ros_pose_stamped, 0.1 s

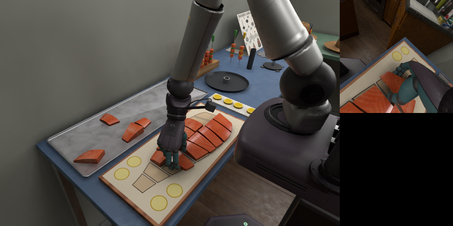R 306 161 40, -6 -23 -97, -24 95 -21, 55, tips 15 12 124, 24 81 125, 7 82 126, -10 41 65, -22 39 59. Base. Camera 21 580 571, 51 -64 -57, -77 -63 2
pose: {position: {x: 0.3056, y: 0.1612, z: 0.0400}, orientation: {x: 0.116, y: -0.986, z: 0.112, w: 0.045}}
gripper: {position: 0.0548}
thumb: {thumb_x: 0.0151, thumb_y: 0.0119, thumb_z: 0.1243}
index: {index_x: 0.0237, index_y: 0.0815, index_z: 0.1254}
middle: {middle_x: 0.0068, middle_y: 0.0819, middle_z: 0.1255}
ring: {ring_x: -0.0100, ring_y: 0.0410, ring_z: 0.0648}
little: {little_x: -0.0215, little_y: 0.0393, little_z: 0.0591}
base: {forward: 0.0000, left: 0.0000, turn_left: 0.000}

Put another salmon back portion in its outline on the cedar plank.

pose: {position: {x: 0.3118, y: 0.1524, z: 0.0443}, orientation: {x: 0.153, y: -0.972, z: 0.177, w: 0.031}}
gripper: {position: 0.0554}
thumb: {thumb_x: 0.0152, thumb_y: 0.0116, thumb_z: 0.1243}
index: {index_x: 0.0237, index_y: 0.0816, index_z: 0.1254}
middle: {middle_x: 0.0068, middle_y: 0.0820, middle_z: 0.1255}
ring: {ring_x: -0.0100, ring_y: 0.0400, ring_z: 0.0657}
little: {little_x: -0.0213, little_y: 0.0394, little_z: 0.0596}
base: {forward: -0.0001, left: -0.0001, turn_left: 0.000}
